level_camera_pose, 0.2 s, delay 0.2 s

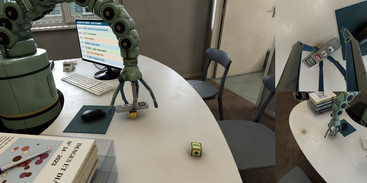R -42 420 726, -1 100 -1, -23 0 97, 43, tips 0 -29 191, 103 -33 190, 16 22 191, -16 22 191, -102 -33 189. Camera 1205, -2 43 90, 100 4 0
R489605431499600499477500597043t500500500i500500500m500500500r500500500l500500500

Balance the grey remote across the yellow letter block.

R489607431499600499477501597028t500522492m493484495r506484495
